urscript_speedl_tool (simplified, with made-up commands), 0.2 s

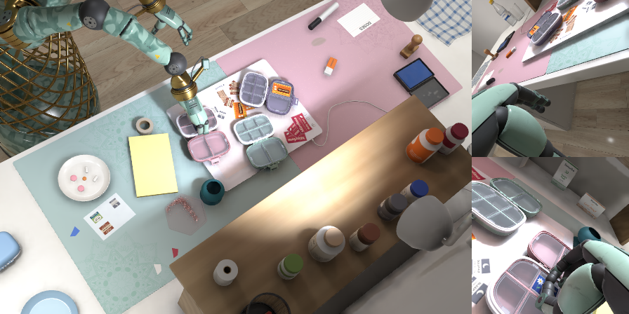R 140 1333 719, 17 98 7, 42 0 -91, 0, tips 15 34 89, 16 44 90, 5 36 61. L 47 1340 995, 0 100 0, -99 0 15, 81, tips 13 10 103, 18 -89 104, 3 -89 105. Camera 1363, 16 89 43, 98 -17 0

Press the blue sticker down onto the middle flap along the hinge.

right: speedl(in_tool([-0.002, 0.000, 0.009, 0.00, 0.00, 0.00]), a=5)
right: rq_move(255)
right: set_thumb([-0.003, 0.004, 0.006])
right: set_index([-0.004, 0.012, 0.005])
right: set_middle([0.003, 0.000, 0.001])
left: speedl(in_tool([0.000, 0.000, 0.000, 0.00, 0.00, 0.00]), a=5)
left: rq_move(0)
left: set_thumb([0.000, 0.000, 0.000])
left: set_index([0.000, 0.000, 0.000])
left: set_middle([0.000, 0.000, 0.000])
